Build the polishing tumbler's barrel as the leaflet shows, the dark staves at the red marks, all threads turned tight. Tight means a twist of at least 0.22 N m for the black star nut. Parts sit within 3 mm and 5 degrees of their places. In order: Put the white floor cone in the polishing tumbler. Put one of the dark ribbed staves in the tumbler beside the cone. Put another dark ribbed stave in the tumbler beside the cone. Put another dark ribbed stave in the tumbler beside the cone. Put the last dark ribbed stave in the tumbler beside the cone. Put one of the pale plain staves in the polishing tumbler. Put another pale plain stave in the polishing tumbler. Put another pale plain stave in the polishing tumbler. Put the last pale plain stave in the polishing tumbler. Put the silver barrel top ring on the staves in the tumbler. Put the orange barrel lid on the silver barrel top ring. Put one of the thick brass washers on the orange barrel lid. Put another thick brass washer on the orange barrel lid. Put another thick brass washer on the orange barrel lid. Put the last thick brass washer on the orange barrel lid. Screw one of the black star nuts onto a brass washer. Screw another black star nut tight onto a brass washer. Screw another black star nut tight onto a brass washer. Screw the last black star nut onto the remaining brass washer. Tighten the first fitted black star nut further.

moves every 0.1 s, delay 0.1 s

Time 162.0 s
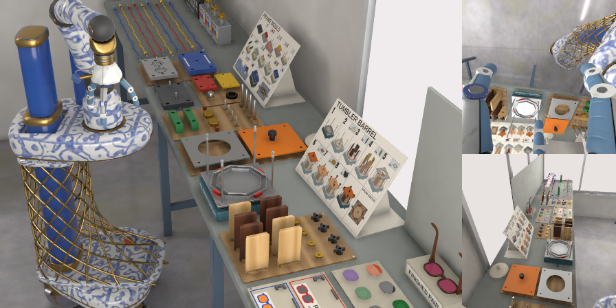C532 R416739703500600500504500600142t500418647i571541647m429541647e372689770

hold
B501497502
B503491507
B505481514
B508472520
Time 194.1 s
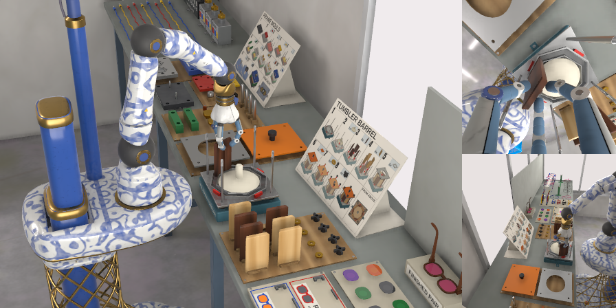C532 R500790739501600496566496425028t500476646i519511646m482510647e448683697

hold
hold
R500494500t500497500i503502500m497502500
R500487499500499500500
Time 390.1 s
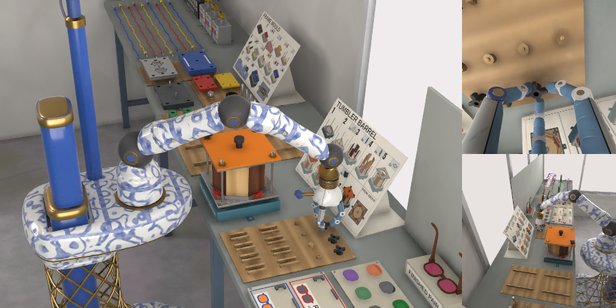C532 R580827683500600500543500590024t500481646i518511645m482511646e509726676

R487451510500504500500
R480447516500507500500
R473449522500509500500
R467453526500511501500
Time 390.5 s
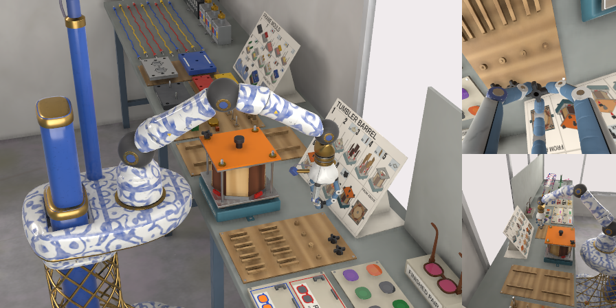C532 R575807687501600500549500587024t500481646i518511645m482511646e500712679

R464456528500512501500
R463457530500512501500
R463457529500513501500
R464458528501513501500i477484485m524483484
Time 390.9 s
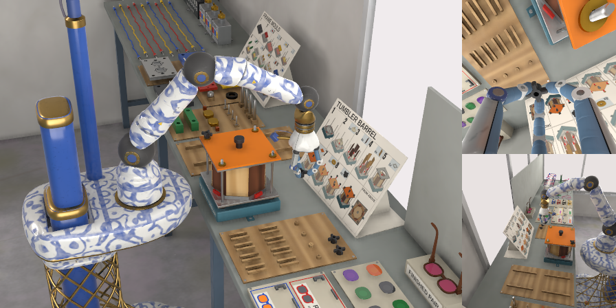C532 R557784700501600499565500576024t500481646i518511645m482511646e479694686

R467462527501511502500
R471469523500510502500
R478484518500508501500
R484498513501505501500
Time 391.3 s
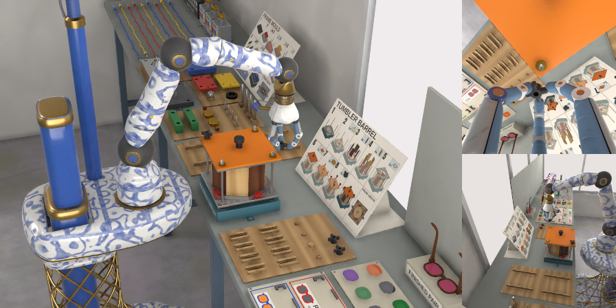C532 R544770709501600499576500565024t500481646i518511645m482511646e468688689

R492508507501503501500
R498512502
R499509500
hold
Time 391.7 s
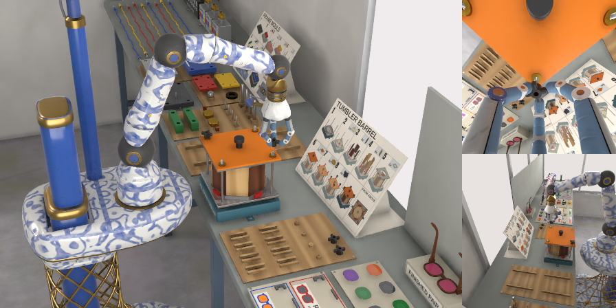C532 R540772713500600500579500561024t500481646i518511645m482511646e465687690

R500500500
hold
hold
R500503500499500500500
R500506500498500501500
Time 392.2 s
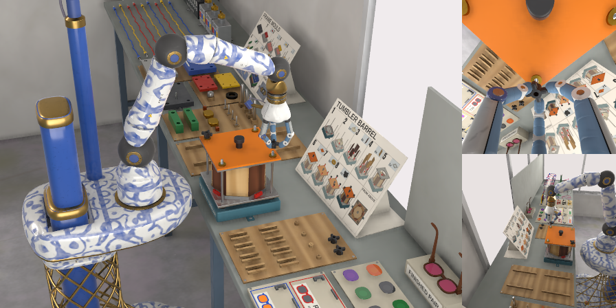C532 R540773713500600500579500561024t500481646i518511645m482511646e465687690

R500507500498500501500
R500507500498500500500
R499508500
R499508500
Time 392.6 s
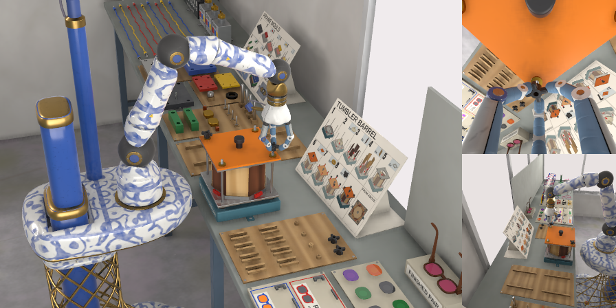C532 R540776713499600497579502561024t500481646i518511645m482511646e467688691

R500507500500503500500i478483486
R501505500500508500500
R501503499500516500500
R500502499500523500500
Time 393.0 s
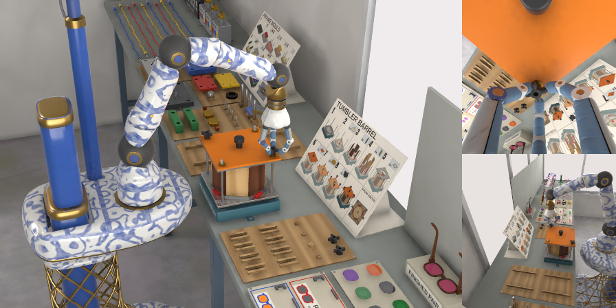C532 R540779713499600497582502557024t500481646i519510645m483511645e468688691

R500502499500527500500i476486486m522482484
R500502499500527500500
R500502499500520500500
R500501500500512500500
